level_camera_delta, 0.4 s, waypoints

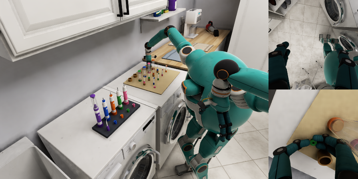R 92 763 1538, -2 100 1, 12 2 -99, 10, tips 0 -17 130, 12 7 131, -12 13 131. L 276 495 466, 0 100 -1, -25 1 97, 126, tips 0 75 145, 12 -74 147, -12 -74 147. Base. Camera 772, -4 55 83, 100 7 0

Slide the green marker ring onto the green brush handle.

R501494501500500500490t500504498i500500499m500497499 L500500500 B500500500
